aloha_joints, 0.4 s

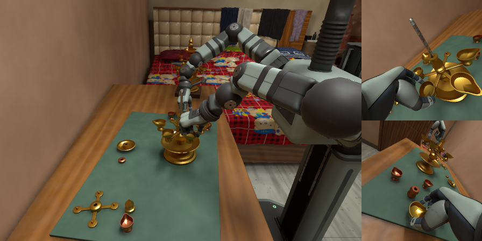R joints 133 51 18 99 14 -44 -91, 446 -264 39, -25 11 -96, 42 91 -1, 21, tips 13 15 104, 13 61 105, 5 36 57, -8 34 51. L joints 126 43 72 127 58 10 -9, 462 88 151, -2 -26 -97, -99 15 -2, 22, tips 14 -15 104, 13 -62 105, 6 -38 52, -9 -36 47. Torso joints 618. Base. Camera 508 693 547, -2 -87 -50, -100 1 2
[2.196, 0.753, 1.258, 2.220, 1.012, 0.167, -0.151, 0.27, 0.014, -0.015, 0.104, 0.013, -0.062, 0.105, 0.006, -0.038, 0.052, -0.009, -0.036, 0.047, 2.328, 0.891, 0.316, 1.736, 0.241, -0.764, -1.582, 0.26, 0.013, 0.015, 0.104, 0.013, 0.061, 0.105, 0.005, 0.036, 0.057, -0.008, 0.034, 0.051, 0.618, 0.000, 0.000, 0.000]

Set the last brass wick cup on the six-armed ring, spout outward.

[2.197, 0.753, 1.258, 2.221, 1.013, 0.166, -0.151, 0.31, 0.014, -0.013, 0.104, 0.013, -0.063, 0.105, 0.006, -0.038, 0.052, -0.009, -0.036, 0.047, 2.328, 0.891, 0.316, 1.736, 0.241, -0.764, -1.582, 0.07, 0.013, 0.025, 0.102, 0.014, 0.051, 0.104, 0.005, 0.036, 0.054, -0.008, 0.034, 0.049, 0.618, 0.000, 0.000, 0.000]
